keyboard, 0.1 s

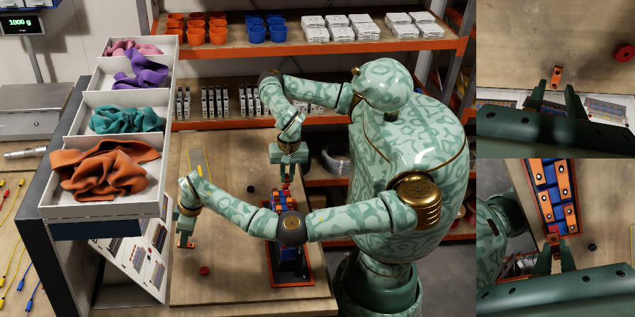R 136 915 1088, 0 100 0, -100 0 -4, 15. L -174 1017 939, -20 98 3, -14 0 -99, 34. Base. Camera 1077, -1 61 79, 100 2 0

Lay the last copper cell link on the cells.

R> f4 x7 L> f7
